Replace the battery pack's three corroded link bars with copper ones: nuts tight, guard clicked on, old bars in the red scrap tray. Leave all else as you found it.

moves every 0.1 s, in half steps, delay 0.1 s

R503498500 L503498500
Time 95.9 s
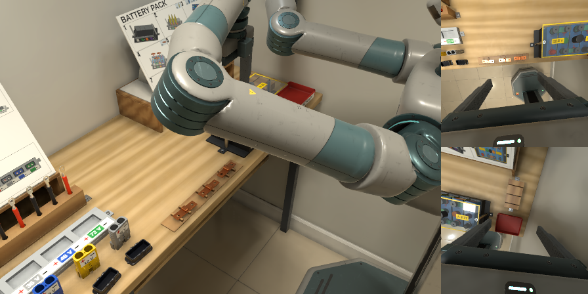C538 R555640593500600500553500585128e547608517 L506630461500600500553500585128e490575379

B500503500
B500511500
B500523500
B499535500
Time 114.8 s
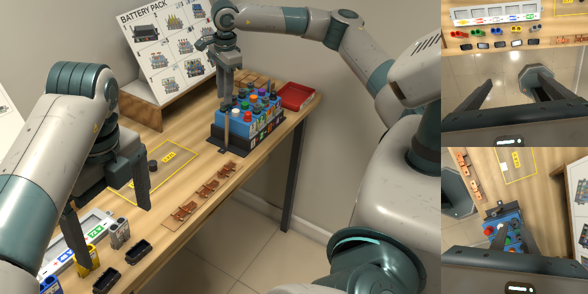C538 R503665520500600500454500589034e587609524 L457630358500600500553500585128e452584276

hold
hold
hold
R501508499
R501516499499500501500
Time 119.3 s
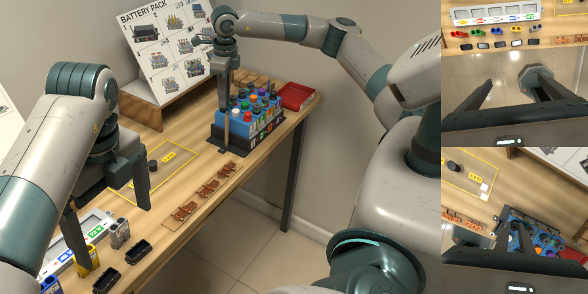C538 R502669520500600500524500597022e587615524 L457630357500600500553500585128e452584276

hold
hold
hold
hold
R503500500500504500510
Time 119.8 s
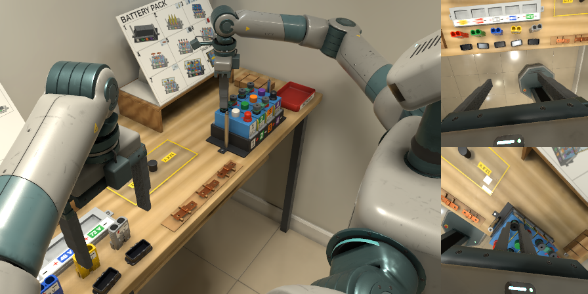C538 R502669520500600500510500600022e587615524 L457630358500600500553500585128e452584276

R503500500500516500509
R501500499500554500500
R501498499500596500500
R501498499500626500500e493494499
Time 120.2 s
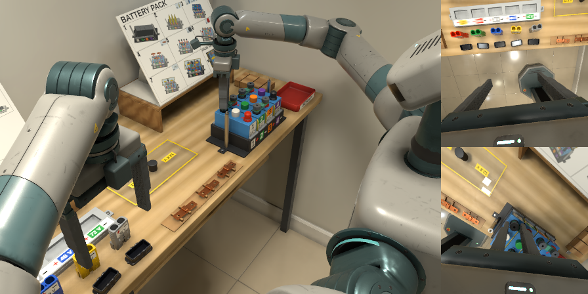C538 R503669520500600500519500598031e587616524 L457630358500600500553500585128e452584276

R501498499500638500500
R501498499500642500500
R501498499500642500500
R501498499500642500500
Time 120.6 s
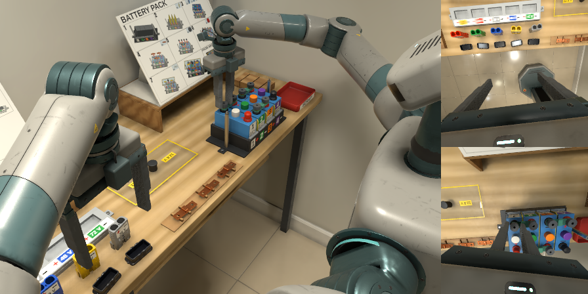C538 R502669520500600500581500558031e587615524 L457630358500600500553500585128e452584276

R501498499501642499500e493494499
R501498499501642499500
R501498499500642500500
R503498500500642500500
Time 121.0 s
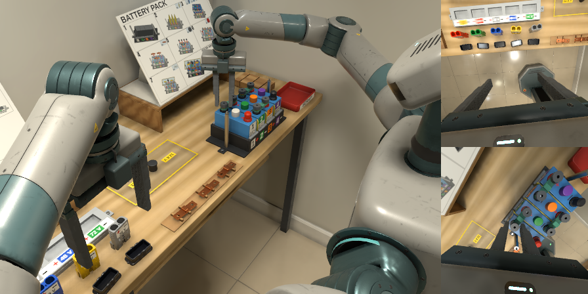C538 R502669520500600500598500480031e587614524 L457630358500600500553500585128e452584276

R503498500500644500500
R503498500500644500500e496492499
R501498499500644500500
R501498499503642500500
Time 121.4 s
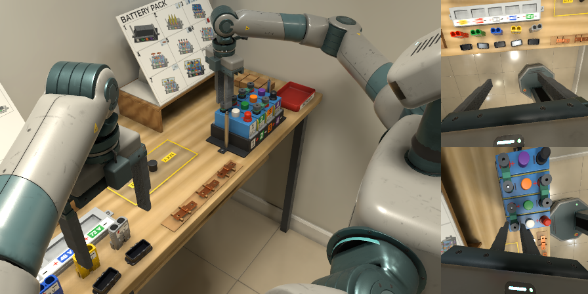C538 R502669520500600500551499414031e587614524 L457630358500600500553500585128e452584276

R501498499503642500500
R501498499503642500500
R501498499500642500500
R501498499500642500500
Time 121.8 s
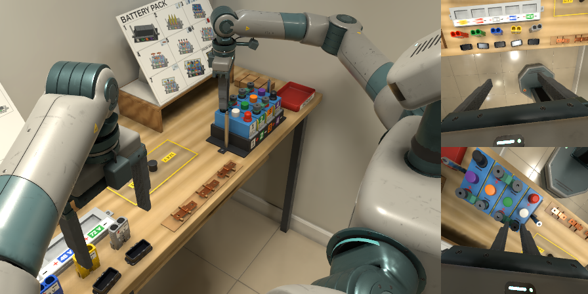C538 R502669520500600500472500404031e587613524 L457630358500600500553500585128e452584276

R501498499500642500500e493494499
R501498499500642500500
R501496499500642500500
R501498499501644499500
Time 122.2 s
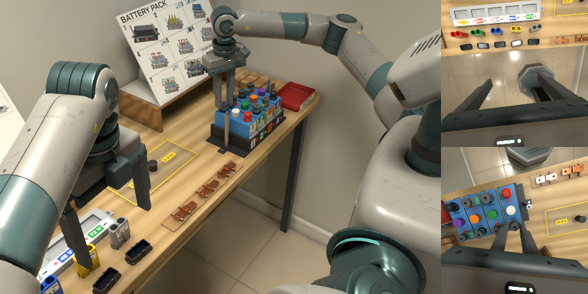C538 R502669520500600500410500455031e587612524 L457630358500600500553500585128e452584276

R501498499501636499500
R501498499501602499500
R501498499500560500469
R504498499500522500500
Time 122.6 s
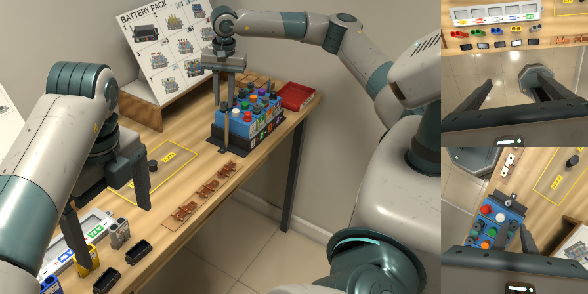C538 R502669520500600500405500530031e587612524 L457630358500600500553500585128e452584276

R503498500500494500500
R501498499500448500500e496494499
R501498499500404500500
R501498499499372501500
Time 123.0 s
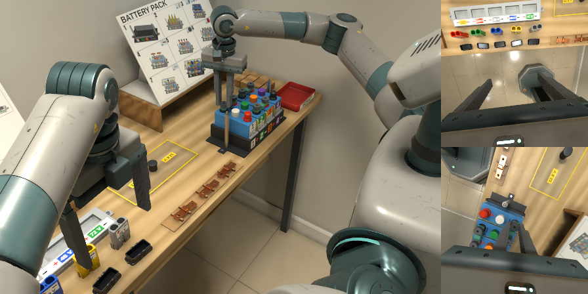C538 R502669520500600500405500532024e587612524 L457630357500600500553500585128e452584276

R501498499499360501500
R501498499499358501500
R501498499499356501500
R501498499499356501500e500504500
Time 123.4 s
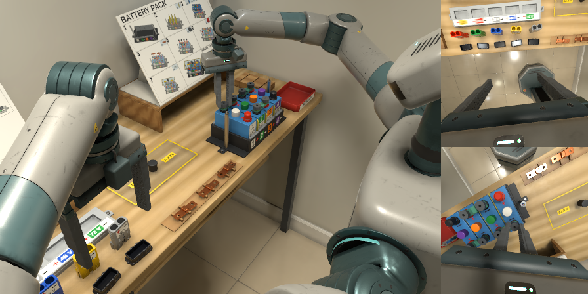C538 R502669520500600500409500458024e587612524 L457630358500600500553500585128e452584276

R501498499499356501500
R501498499499356501500
R503498500499356501500
R503498500499356501500
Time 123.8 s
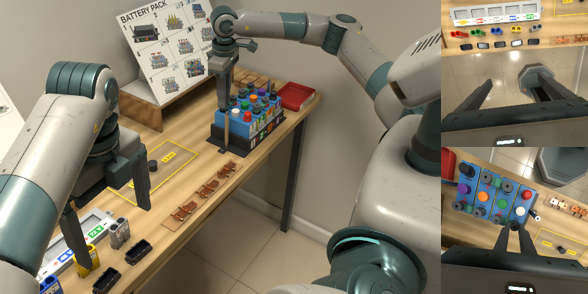C538 R502669520500600500470501405024e587613524 L457630357500600500553500585128e452584276

R503498500497356500500e496502499
R503498500497356500500
R503498500497356500500
R503498500497356500500
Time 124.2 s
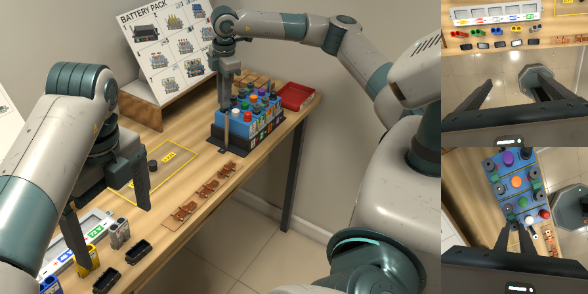C538 R502669520500600501551501414024e587614524 L457630357500600500553500585128e452584276

R503498500499356499500
R503498500500356500500e490500499
R503498500500356500500
R503498500500356500500
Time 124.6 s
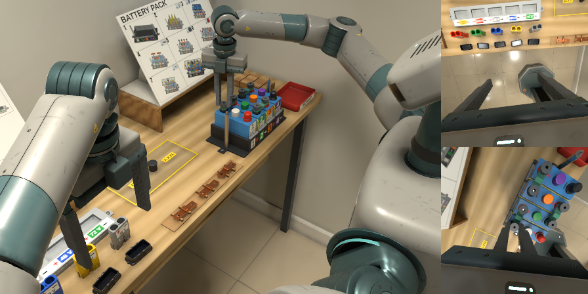C538 R502669520500600500598500480024e587615524 L457630357500600500553500585128e452584276

R503498500500356500500
R503498500500356500500
R503498500500356500500e490500499
R503498500500356500500
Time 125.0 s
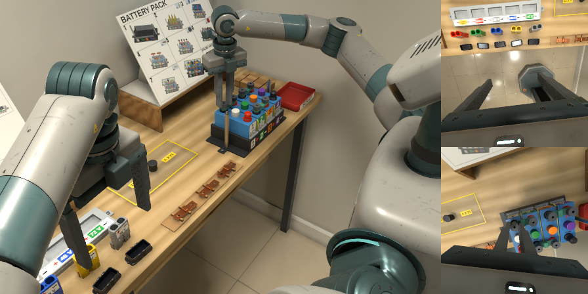C538 R502669520500600500581500559024e587615524 L457630357500600500553500585128e452584276

R501498499500364500500
R501498499500402500500
R501498499500446500500
hold
